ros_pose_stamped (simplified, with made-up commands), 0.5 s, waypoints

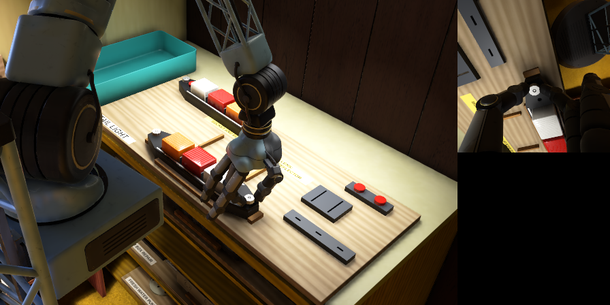R 480 -72 76, 0 0 -100, -87 49 0, 18, tips 0 -20 175, 30 103 173, 0 21 178, -30 99 174. Base. Camera -221 -559 827, 63 50 -60, 64 -76 4
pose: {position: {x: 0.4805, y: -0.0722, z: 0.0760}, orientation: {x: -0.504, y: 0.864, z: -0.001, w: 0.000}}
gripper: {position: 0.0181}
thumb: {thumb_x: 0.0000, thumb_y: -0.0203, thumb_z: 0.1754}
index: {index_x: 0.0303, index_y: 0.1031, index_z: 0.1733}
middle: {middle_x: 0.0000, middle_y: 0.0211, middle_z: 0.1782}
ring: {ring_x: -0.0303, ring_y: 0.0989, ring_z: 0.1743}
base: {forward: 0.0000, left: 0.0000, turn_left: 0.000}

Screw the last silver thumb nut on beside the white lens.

pose: {position: {x: 0.4831, y: -0.0700, z: 0.0762}, orientation: {x: -0.246, y: 0.969, z: 0.000, w: -0.001}}
gripper: {position: 0.0031}
thumb: {thumb_x: 0.0000, thumb_y: -0.0133, thumb_z: 0.1730}
index: {index_x: 0.0303, index_y: 0.1085, index_z: 0.1702}
middle: {middle_x: 0.0000, middle_y: 0.0046, middle_z: 0.1724}
ring: {ring_x: -0.0303, ring_y: 0.0948, ring_z: 0.1760}
base: {forward: 0.0001, left: 0.0000, turn_left: 0.000}
